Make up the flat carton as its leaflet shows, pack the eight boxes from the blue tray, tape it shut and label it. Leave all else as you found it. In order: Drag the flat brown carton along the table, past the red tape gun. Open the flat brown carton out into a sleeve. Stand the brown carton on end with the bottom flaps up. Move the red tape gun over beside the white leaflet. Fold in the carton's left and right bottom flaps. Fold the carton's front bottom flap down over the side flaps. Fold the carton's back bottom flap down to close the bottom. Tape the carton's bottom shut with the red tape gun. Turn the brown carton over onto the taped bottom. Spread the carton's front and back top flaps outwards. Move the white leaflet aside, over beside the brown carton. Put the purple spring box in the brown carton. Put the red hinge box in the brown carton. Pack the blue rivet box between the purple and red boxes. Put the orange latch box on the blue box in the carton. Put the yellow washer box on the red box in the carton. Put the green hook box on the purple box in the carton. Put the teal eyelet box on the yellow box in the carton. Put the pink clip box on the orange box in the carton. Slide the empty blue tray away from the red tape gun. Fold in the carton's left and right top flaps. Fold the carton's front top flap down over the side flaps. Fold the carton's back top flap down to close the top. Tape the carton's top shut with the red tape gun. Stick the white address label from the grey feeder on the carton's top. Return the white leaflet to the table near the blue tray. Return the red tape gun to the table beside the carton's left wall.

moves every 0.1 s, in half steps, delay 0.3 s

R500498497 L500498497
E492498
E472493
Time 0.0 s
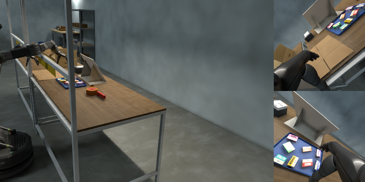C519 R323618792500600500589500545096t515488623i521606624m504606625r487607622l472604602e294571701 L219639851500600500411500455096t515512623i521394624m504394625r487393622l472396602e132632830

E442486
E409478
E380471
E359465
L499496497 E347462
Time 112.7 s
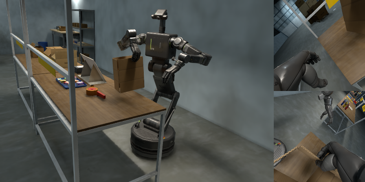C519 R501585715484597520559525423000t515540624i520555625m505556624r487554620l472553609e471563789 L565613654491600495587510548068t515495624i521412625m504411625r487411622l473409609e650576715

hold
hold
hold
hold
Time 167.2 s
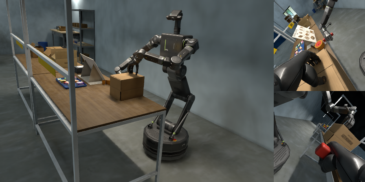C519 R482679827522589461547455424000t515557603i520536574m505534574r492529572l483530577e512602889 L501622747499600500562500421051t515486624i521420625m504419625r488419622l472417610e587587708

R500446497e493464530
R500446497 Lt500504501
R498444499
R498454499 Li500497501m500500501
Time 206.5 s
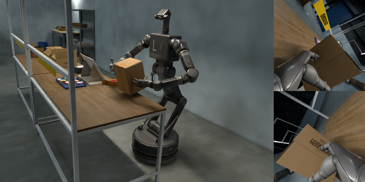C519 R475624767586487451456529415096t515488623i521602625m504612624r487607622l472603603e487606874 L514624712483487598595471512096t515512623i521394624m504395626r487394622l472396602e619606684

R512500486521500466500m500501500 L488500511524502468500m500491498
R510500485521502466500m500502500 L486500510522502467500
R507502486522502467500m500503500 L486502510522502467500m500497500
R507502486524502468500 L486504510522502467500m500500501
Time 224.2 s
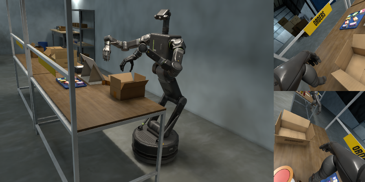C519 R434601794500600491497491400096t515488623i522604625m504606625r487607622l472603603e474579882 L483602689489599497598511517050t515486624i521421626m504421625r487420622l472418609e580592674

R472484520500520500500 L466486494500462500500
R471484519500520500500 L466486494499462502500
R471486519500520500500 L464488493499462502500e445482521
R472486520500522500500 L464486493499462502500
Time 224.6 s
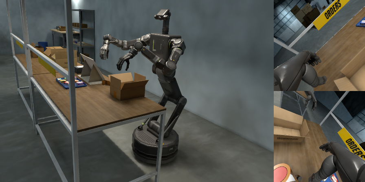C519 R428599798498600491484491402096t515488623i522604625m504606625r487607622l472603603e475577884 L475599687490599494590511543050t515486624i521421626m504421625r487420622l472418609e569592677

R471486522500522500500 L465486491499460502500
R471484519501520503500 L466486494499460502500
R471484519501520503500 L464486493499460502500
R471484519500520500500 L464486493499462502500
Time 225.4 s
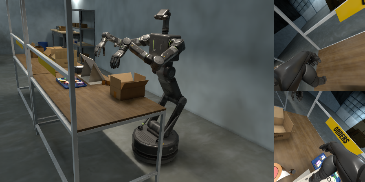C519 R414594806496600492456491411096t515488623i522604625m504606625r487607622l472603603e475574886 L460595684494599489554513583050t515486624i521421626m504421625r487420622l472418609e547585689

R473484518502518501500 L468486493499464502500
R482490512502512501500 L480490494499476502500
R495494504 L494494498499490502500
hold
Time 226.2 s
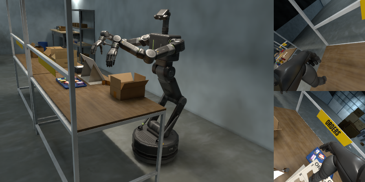C519 R406591811495600493441492420096t515488623i522604625m504606625r487607622l472603603e474572885 L450592682497599487522514597050t515486624i521421626m504421625r487420622l472418609e531574702

R504496501
R506496499
hold
hold
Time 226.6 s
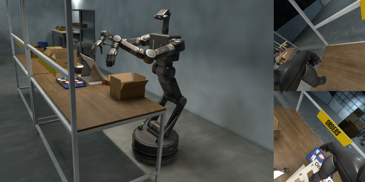C519 R406591811495600493441492419096t515488623i522604625m504606625r487607622l472603603e474572885 L450592682497599487522514596050t515486624i521421626m504421625r487420622l472418609e532574702

hold
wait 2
B501497494
B504491484
B507484472
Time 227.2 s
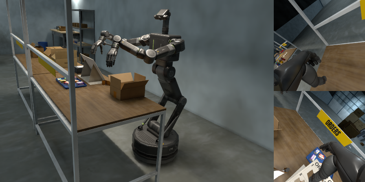C519 R406591811495600493441492419096t515488623i522604625m504606625r487607622l472603603e474572885 L450592682497599487522514596050t515486624i521421626m504421625r487420622l472418609e532574702

L497498505 B509478461
B511473450
B513468442
B515464435
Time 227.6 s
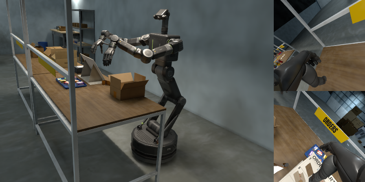C519 R404590823494600494437492423096t515488623i522604625m504606625r487607622l472603603e475572891 L440592691496599487528513595050t515486624i521421626m504421625r487420622l472418609e525574706

B515461429
B516458423
B516456421
B517455420
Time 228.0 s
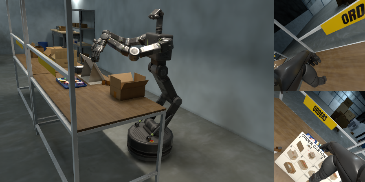C519 R400591862494600495424492436096t515488623i522604625m504606625r487607622l472603603e481572914 L412592726494599488545514589050t515486624i521421626m504421625r487420622l472418609e499574723

B517456422
B516458425
B515460429
B514463434
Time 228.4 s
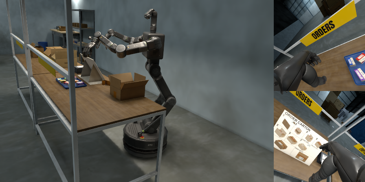C519 R405591913492600496411492455096t515488623i522604625m504606625r487607622l472603603e497572944 L385592778491599489564514576050t515486624i521421626m504421625r487420622l472418609e470574753

B513468441
B511474451
B509479461
B506484472
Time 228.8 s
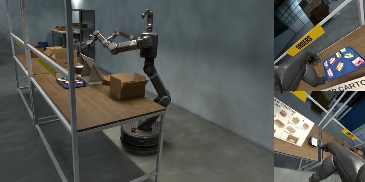C519 R420591955492600498404491475096t515488623i522604625m504606625r487607622l472603603e517572967 L372592827489599491578514561050t515486624i521421626m504421625r487420622l472418609e449574787

B504491483
hold
hold
hold
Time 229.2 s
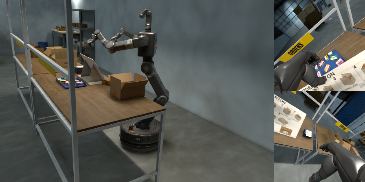C519 R431591975492600499401491485096t515488623i522604625m504606625r487607622l472603603e530572978 L370592854489599493584514552050t515486624i521421626m504421625r487420622l472418609e441574807

hold
hold
hold
hold
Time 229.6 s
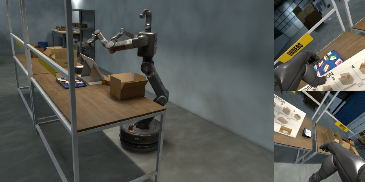C519 R431590975492600499401492485096t515488623i522604625m504606625r487607622l472603603e531572979 L370592853489599493585513552050t515486624i521421626m504421625r487420622l472418609e440574809

hold
hold
hold
hold
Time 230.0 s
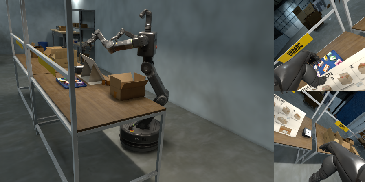C519 R431591976492600499401492486096t515488623i522604625m504606625r487607622l472603603e531572979 L370592855488599493585514551050t515486624i521421626m504421625r487420622l472418609e441574810

L502498500
hold
hold
hold
hold
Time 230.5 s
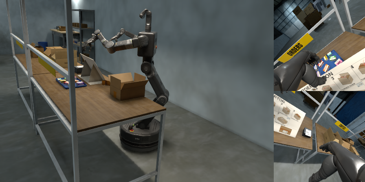C519 R431591976492600499401492486096t515488623i522604625m504606625r487607622l472603603e531572979 L370592854488599493585514552050t515486624i521421626m504421625r487420622l472418609e441574810

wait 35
L499498504505506493500
L496498509509512484500
L495498495512506479500
L493502477514498479500
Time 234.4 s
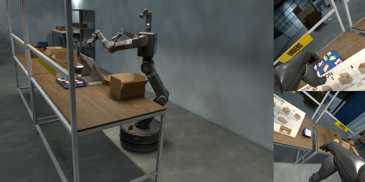C519 R431591976492600499401492486096t515488623i522604625m504606625r487607622l472603603e531572979 L370592854489599493585513551050t515486624i521421626m504421625r487420622l472418609e441574810

L493526469511492483500
L494546473508492490500
L497540484503496495500
hold
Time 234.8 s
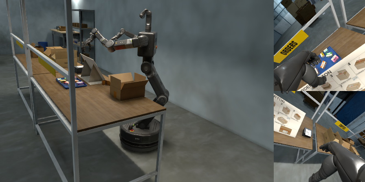C519 R431591976492600499401492486096t515488623i522604625m504606625r487607622l472603603e531572979 L369593853503600502587497550050t515486624i521421626m504421625r487420622l472418609e440571810

L502500498
hold
hold
hold
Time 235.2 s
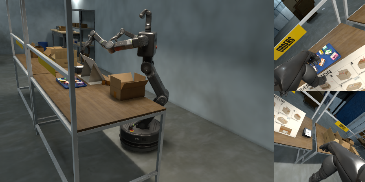C519 R431591976492600499401492486096t515488623i522604625m504606625r487607622l472603603e531572979 L368599851506600504585493552050t515486624i521421626m504421625r487420622l472418609e440574809

hold
L503498495
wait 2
L501498496
hold
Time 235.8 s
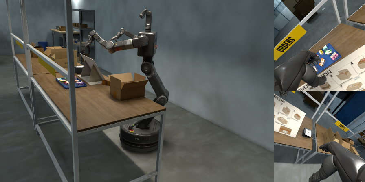C519 R431591976492600499401492486096t515488623i522604625m504606625r487607622l472603603e531572979 L368599851506600504585493552050t515486624i521421626m504421625r487420622l472418609e440574809

hold
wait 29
L504512501
L509528502
L511538504
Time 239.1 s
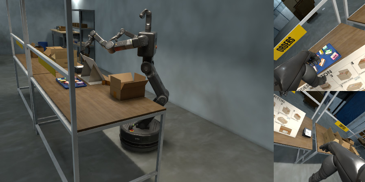C519 R431591976492600499401492486096t515488623i522604625m504606625r487607622l472603603e531572979 L368599851506600504585493552050t515486624i521421626m504421625r487420622l472418609e440574808

L509538504
L509538504
L509536504
L507522503
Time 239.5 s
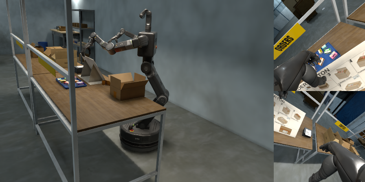C519 R431591976492600499401492486096t515488623i522604625m504606625r487607622l472603603e531572979 L369605852506600504585493552050t515486624i521421626m504421625r487420622l472418609e441577808

L504506499
hold
hold
hold
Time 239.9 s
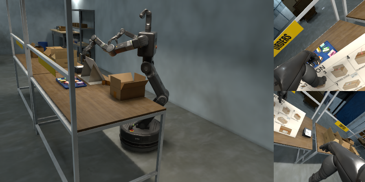C519 R431591976492600499401492486096t515488623i522604625m504606625r487607622l472603603e531572979 L370611853506600504585493552050t515486624i521421626m504421625r487420622l472418609e443582809

Lt500499500i500501500r500501500l500501500
Lt500495500i500505500m500505500r500505500l500505500
L502498498l500505500
Lt500495500i500505500m500505500r500505500l500505500
Lt500496500i500506500m500505500r500505500l500505500
Lt500496500i500506500m500505500r500505500l500505500
Li500506500m500505500r500505500l500505500
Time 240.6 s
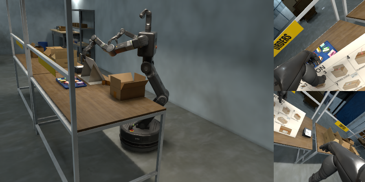C519 R431591976492600499401492486096t515488623i522604625m504606625r487607622l472603603e531572979 L370611853506600504585493552042t515482624i521425626m504425625r487424622l472423609e443582808

Lt500497500i500506500m500505500r500505500l500505500
Lt499496500i500506500m500505500r500505500l500505500
Li500506500m500505500r500505500l500505500
Lt500496500i500506500m500505500r500505500l500505500
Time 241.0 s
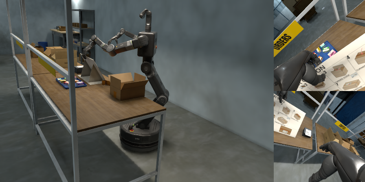C519 R431591976492600499401492486096t515488623i522604625m504606625r487607622l472603603e531572979 L370611853506600504585493552031t516478624i521432626m504431625r488430622l472429609e443582808

Lt500496500i500506500m500505500r500505500l500505500
Lt500496500i500506500m500505500r500506500l500505500
Lt500495500i500506500m500505500r500506500l500505500
Lt500495500i500506500m500505500r500506500l500505500
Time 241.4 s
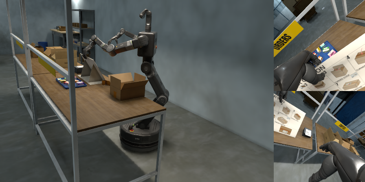C519 R431591976492600499401492486096t515488623i522604625m504606625r487607622l472603603e531572979 L370611853506600504585493552020t515474624i521440626m504437625r488437622l472435609e443582808

Lt500495500i500506499m500505500r500506500l500505500
Lt500495500m500505500r500506500l500505500
Lt500495500i500501499m500505500l500505500
Lt500494498i500503499m500501499r500506500l501501500
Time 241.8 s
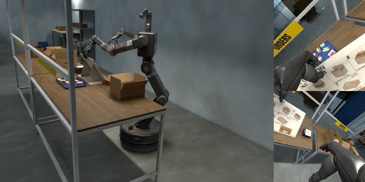C519 R431591976492600499401492486096t515488623i522604625m504606625r487607622l472603603e531572979 L370611853506600504585493552008t515468624i521446626m504443625r487444622l472441609e443582808

Lt502484494i499509497m500502498l501502499
Lt503475489i499514494m500504497r501505498l501503499
Lt503473488i498515493r501506497
Lt503473488i498515493m500505498r501506497
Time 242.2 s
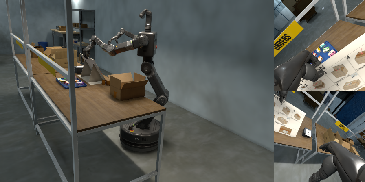C519 R431591976492600499401492486096t515488623i522604625m504606625r487607622l472603603e531572979 L370611853506600504585493551003t515466625i521449625m504448625r487449623l472444610e443582808

Li495514494
hold
Lt503474489m501504498r502506497l502503499
hold
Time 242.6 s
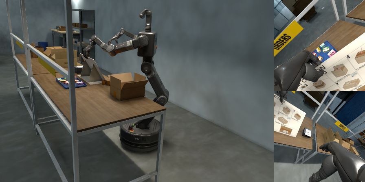C519 R431591976492600499401492486096t515488623i522604625m504606625r487607622l472603603e531572979 L370611853506600504585492551000t516464624i521450625m504450624r487450622l472445609e443581808

L506496499
L522488508
L539478520
L551472528i502516493r501505497l500501500
L555472529
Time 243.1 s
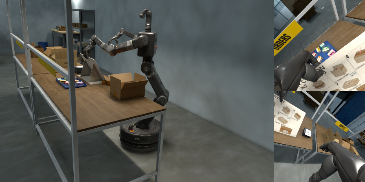C519 R431591976492600499401492486096t515488623i522604625m504606625r487607622l472603603e531572979 L371611853507600504586492551000t515464624i517450625m504450624r488450622l472445609e443581808

L556472531
L553472530t502475489i499514493l501501500e503498516
L537458519e494478509
L520440508e481452498
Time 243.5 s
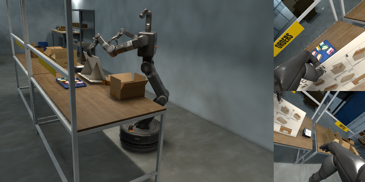C519 R431591976492600499401492486096t515488623i522604625m504606625r487607622l472603603e531572979 L380606859506600504586493551000t516463624i521451625m504450624r488451622l472446609e444583810

L506428501i500516493r500502499l500501500e472426485
L504428497t501475489i500518492m500504498e472414481
L501428496e477414486
L501434496e484424491
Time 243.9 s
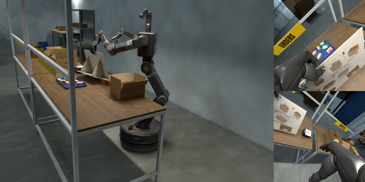C519 R431591976492600499401492486096t515488623i522604625m504606625r487607622l472603603e531572979 L387597863505600504585494552000t516462623i519449625m504450623r488453621l473447609e443580811

L504456497e491452498
L504480497i498516493l500501500e498482500
Le500496502
hold
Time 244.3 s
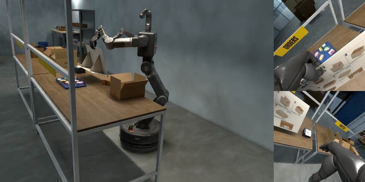C519 R431591976492600499401492486096t515488623i522604625m504606625r487607622l472603603e531572979 L387585863506600503585493552000t516463624i522450625m504450624r488451622l473448609e438564807

Lt501475489i500518492m501505498l500501500
hold
hold
L502496498
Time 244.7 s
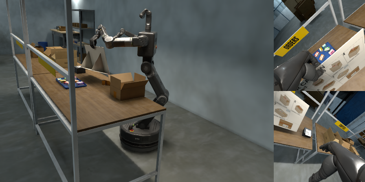C519 R431591976492600499401492486096t515488623i522604625m504606625r487607622l472603603e531572979 L387584863506600504585493552000t516462623i518449626m504450623r488452621l473449609e438562807

Lt500474488i498515493l500501500
hold
hold
hold
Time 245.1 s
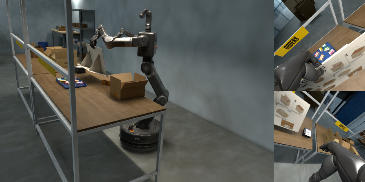C519 R431591976492600499401492486096t515488623i522604625m504606625r487607622l472603603e531572979 L387584863506600504585493552000t516463624i522451625m505450624r488451622l472450609e438562807

Lt500475489i499517492m500505497l501501499
hold
hold
hold
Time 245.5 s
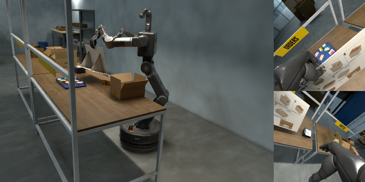C519 R431591976492600499401492486096t515488623i522604625m504606625r487607622l472603603e531572979 L387584863506600504585493552000t516462624i520450626m505450624r488452621l472451609e438562807

Li498515493
hold
hold
Lt500475489i500518492l500499500
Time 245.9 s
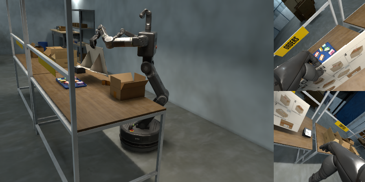C519 R431591976492600499401492486096t515488623i522604625m504606625r487607622l472603603e531572979 L387584863506600504585493552000t516463624i522450625m505451624r488452621l473451608e438562807

hold
hold
hold
Li498515493r500502499
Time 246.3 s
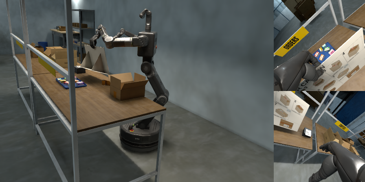C519 R431591976492600499401492486096t515488623i522604625m504606625r487607622l472603603e531572979 L387584863506600504585493552000t516462624i520449626m505451624r488452621l473451608e438562807

hold
hold
hold
hold
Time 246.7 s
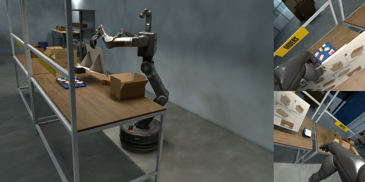C519 R431591976492600499401492486096t515488623i522604625m504606625r487607622l472603603e531572979 L387584863506600504585493552000t516463624i521450625m505450624r487451621l473450608e438562807

hold
hold
hold
hold
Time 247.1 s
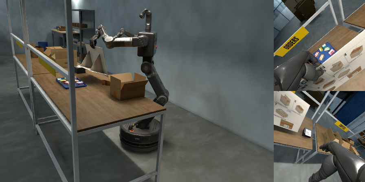C519 R431591976492600499401492486096t515488623i522604625m504606625r487607622l472603603e531572979 L387584863506600504585493552000t516463624i521450625m505450624r487451621l473450608e438562807

hold
hold
hold
hold
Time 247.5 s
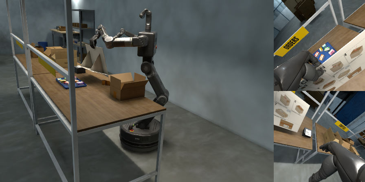C519 R431591976492600499401492486096t515488623i522604625m504606625r487607622l472603603e531572979 L387584863506600504585493552000t516463624i521450625m505450624r487451621l473450608e438562807

hold
hold
hold
hold
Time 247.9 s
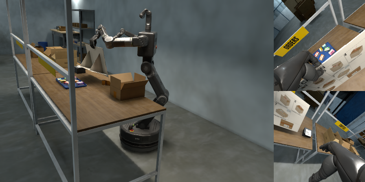C519 R431591976492600499401492486096t515488623i522604625m504606625r487607622l472603603e531572979 L387584863506600504585493552000t516463624i521450625m505450624r487451621l473450608e438562807

hold
hold
Lt499475489i498517493m500506497
hold
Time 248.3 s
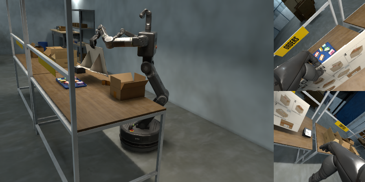C519 R431591976492600499401492486096t515488623i522604625m504606625r487607622l472603603e531572979 L387584863506600504585493552000t516463624i521450625m505450624r487451621l473450608e438562807

hold
Li497514494
hold
Li496512495
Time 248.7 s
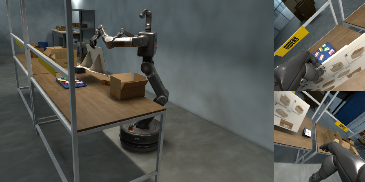C519 R431591976492600499401492486096t515488623i522604625m504606625r487607622l472603603e531572979 L387584863506600504585493552000t515463624i522451625m505451624r487451621l473450608e438562807

Lt499473488i495509496
L501496496i496511495
L490496471i498515493e495488475
L473496440t501474489i497514494e489474445
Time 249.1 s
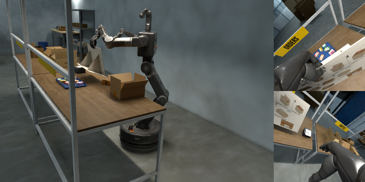C519 R431591976492600499401492486096t515488623i522604625m504606625r487607622l472603603e531572979 L387584863506600504585493552000t514464624i522451625m504451624r487451622l473450609e438562807

L462494414500502500500i496510496m500505497e488462421
L460494406t502472488i498511495r501503499e492468422
L460496408i500515493e498484431
L461496412502502500500e500494441
